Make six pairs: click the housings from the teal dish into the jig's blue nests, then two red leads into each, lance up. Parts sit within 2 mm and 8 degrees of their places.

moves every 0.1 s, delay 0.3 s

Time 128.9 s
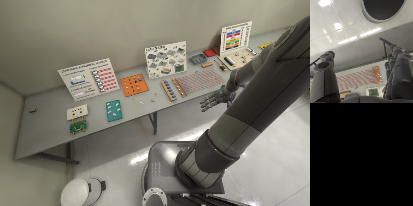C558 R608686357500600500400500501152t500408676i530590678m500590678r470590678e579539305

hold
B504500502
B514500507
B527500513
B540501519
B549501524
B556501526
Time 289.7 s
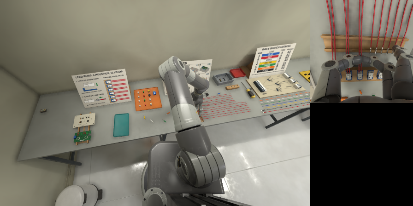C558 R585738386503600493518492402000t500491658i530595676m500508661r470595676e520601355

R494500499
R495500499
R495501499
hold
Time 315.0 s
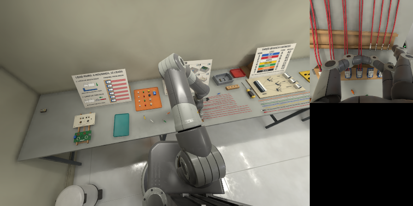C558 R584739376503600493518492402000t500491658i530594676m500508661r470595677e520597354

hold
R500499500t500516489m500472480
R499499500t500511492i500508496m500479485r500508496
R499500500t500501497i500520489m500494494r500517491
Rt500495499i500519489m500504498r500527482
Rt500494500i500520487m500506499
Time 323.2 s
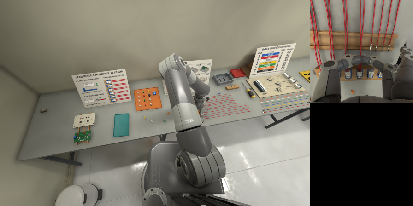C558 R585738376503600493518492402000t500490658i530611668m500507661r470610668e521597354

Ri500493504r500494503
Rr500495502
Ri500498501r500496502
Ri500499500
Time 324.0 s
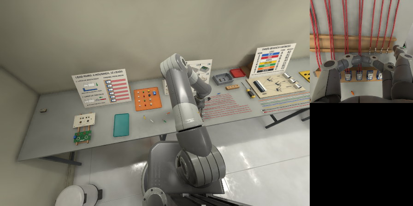C558 R587738376503600492518492402000t500490658i530597676m500507661r470595676e522597355

R498500500
R496500499
R494500499
R493500499
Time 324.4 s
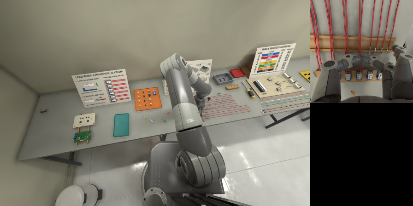C558 R587738376503600492518492402000t500490658i530595676m500507661r470595676e522597355

R493500499
R494500499
R495500499
R495500499
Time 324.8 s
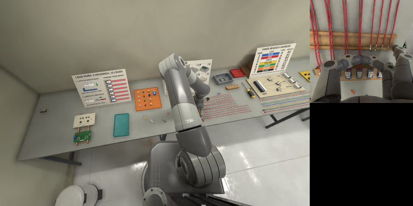C558 R584738376503600492518492402000t500490658i530595677m500507661r470595676e521597354

hold
hold
hold
hold
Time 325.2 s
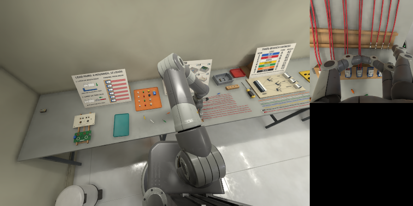C558 R583738376503600493518492402000t500490658i530595677m500507661r470595676e519596354

hold
hold
R497501499
R496501499
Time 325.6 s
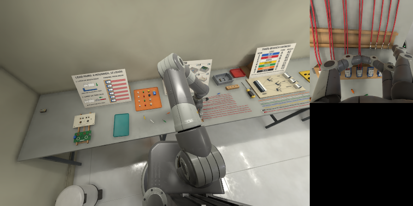C558 R583738376503600493518492402000t500490658i530595677m500507661r470595676e519596354

R496500499
hold
hold
hold
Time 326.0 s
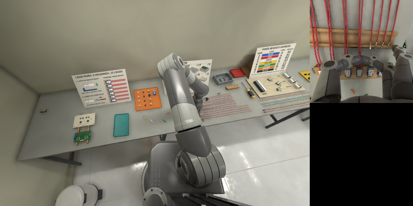C558 R583738375503600493518492402000t500490658i530595677m500507661r470595677e519596354

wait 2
R497500500
R499500500
R500501500
R500501500
R501500500
hold
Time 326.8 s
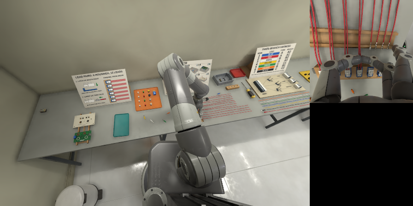C558 R583738375503600492518492402000t500490658i530595677m500507661r470595676e519596354

R501500500
hold
R499500500
R497500500
hold
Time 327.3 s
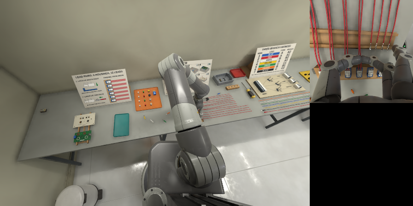C558 R584738376503600492518492402000t500490658i530595677m500507661r470595676e520597354

hold
R500500500
hold
hold
hold
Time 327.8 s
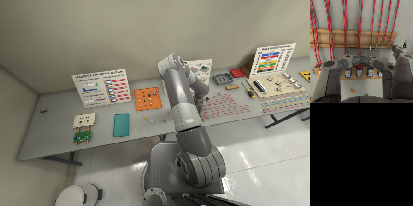C558 R583738376503600492518492402000t500490658i530595677m500507661r470595676e520596354

R500500500
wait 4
Rt500514491i500504498m500477483r500504498
Rt500506495i500515491m500489490r500516491
Rt500498499i500523486m500502497r500521488
Rt500495500i500517489m500506499r500521487
Rt500494501i500515489m500506499r500517488
Rt500494501i500511492
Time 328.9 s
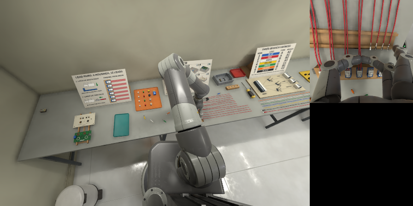C558 R583738376503600492518492402000t500490658i530599674m500507661r470599674e520597354

Rt500495501i500508494m500502500r500505495
Rt500496501i500504497r500504497
Rt500497502r500504496
Rt500498502r500503497
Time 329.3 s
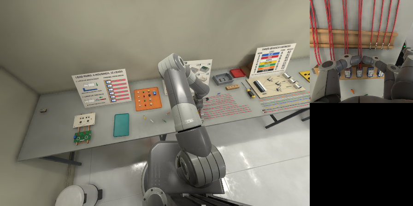C558 R583738376503600492518492402004t500486657i530621660m500513660r470622660e520596354

Rt500500501
Rt500502500
R502495499
R506488499499500500500t500502499
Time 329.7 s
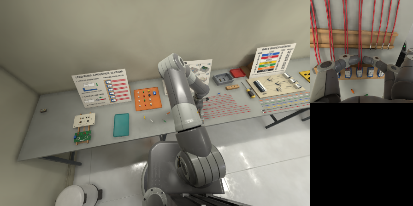C558 R583738376503600492518492402008t500482659i530625657m500513660r470625657e520597354

R517489498498499500500
R531497497497499500500
R541503497496499500500
R543504498496498501500
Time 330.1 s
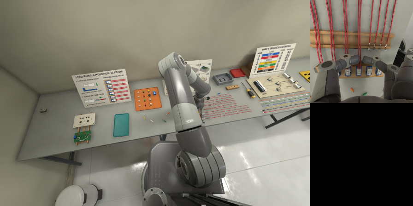C558 R585735376503600492519491402006t500484658i530625657m500513660r470625657e520595354

R534508498497498501500
R521513498498499500500
R510516499
R503514500
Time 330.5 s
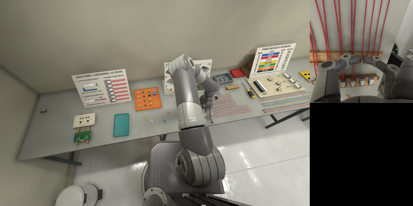C558 R603736374503599486521486403006t500484658i530625657m500513660r470625657e532600356

R501508500
R500503500
hold
hold
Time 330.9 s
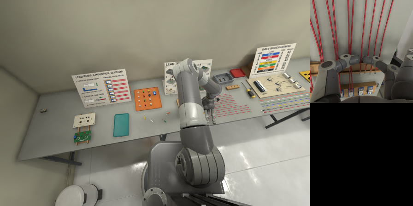C558 R607742373503599484522484404006t500484658i530625657m500513660r470625657e538606357

hold
hold
hold
Rt500505500m500495500
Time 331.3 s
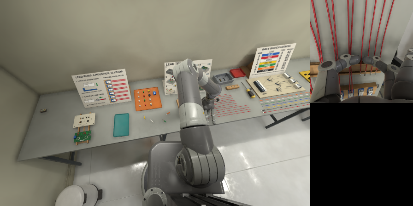C558 R607743373503599485522484404006t500484658i530625657m500513660r470625657e538607358

R500500499
hold
Rt500504500m500495500
Rt500504500m500495500
Rt500504500m500495500
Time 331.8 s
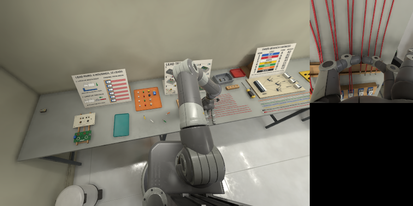C558 R607743373503599485522484404002t500486658i530625657m500511660r470625657e538607358

Rt500502499m500494499
Rt500507495i500498502m500488492r500497503
Rt500513491i500495505m500479485r500493506
Rt500518487i500492507m500473479r500493506
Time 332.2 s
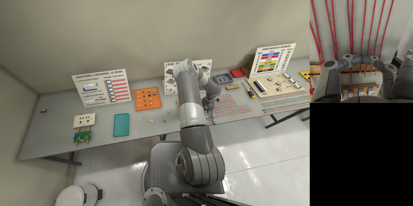C558 R607743373503599485522484404000t500489659i530625657m500508662r470625657e538607358

R500498500i500492507r500492506
R498491499i500492506r500492506
R495485498501501500500i500492506r500492506
R486487494504502500500i500493505r500492505
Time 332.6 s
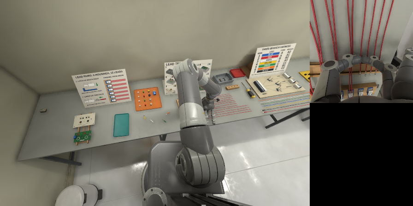C558 R607743373503599485522484404000t500489659i530620661m500507661r470619662e538607358

R479492492506502500500i500493505r500492505
R478497492504502500500i500496503r500492505
R482499494502501500500i500498501r500492505
R486501496r500493504
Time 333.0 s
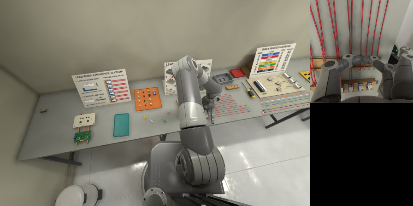C558 R605738373503599487520486403000t500490659i530612667m500507661r470612667e535600357

R491500498i500501499
R495500499
R499500500500500500500r500498501
hold
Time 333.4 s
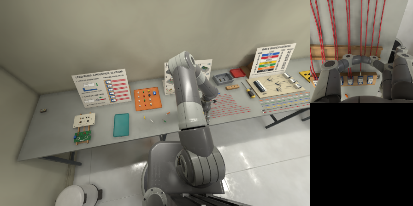C558 R595737370503600492518492402000t500490659i530604673m500507661r470601674e531595355

hold
R500500500r500499500
hold
Rr500499500
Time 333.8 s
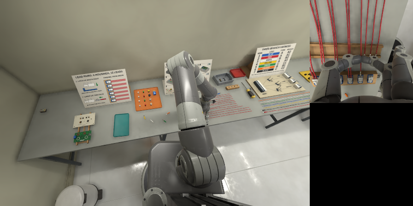C558 R594737369503600492518492402000t500490659i530603674m500507661r470598675e530594355

Rr500498501
hold
hold
Rr500499500
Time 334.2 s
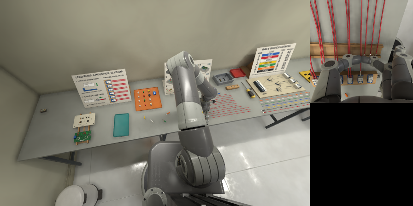C558 R594737369503600492518492402000t500490659i530603674m500507661r470597676e530594355

hold
R499503501
R498505502
R496503501
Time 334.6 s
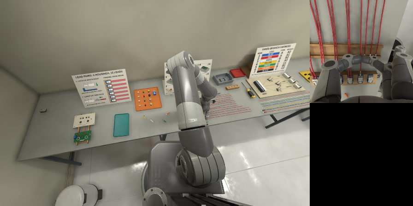C558 R594737369503600492518492402000t500490659i530603674m500507661r470595676e530594355

R495500499
R495500499
R496500499
R496500499
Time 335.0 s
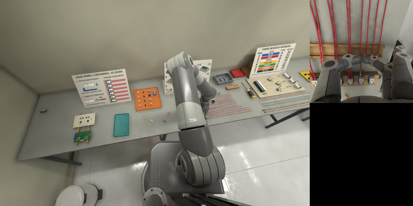C558 R593739370503600492518492402000t500490659i530603674m500507661r470594676e529596355

R495500499
R495500499
R496500499
hold
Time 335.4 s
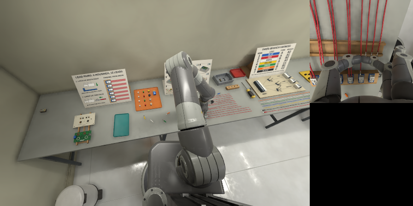C558 R591739369503600492518492402000t500490659i530603674m500507661r470595676e528595355

hold
hold
hold
hold
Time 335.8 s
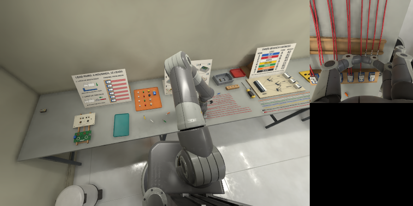C558 R590739369503600492518492402000t500490659i530603674m500507661r470595676e527595355

R504500501
R508500501
R510499501
R509499502
R506500502
hold
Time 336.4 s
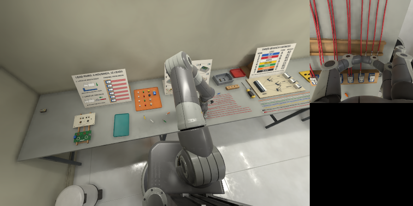C558 R592739369503600492518492402000t500490659i530603674m500507661r470595676e528595355

hold
hold
hold
hold
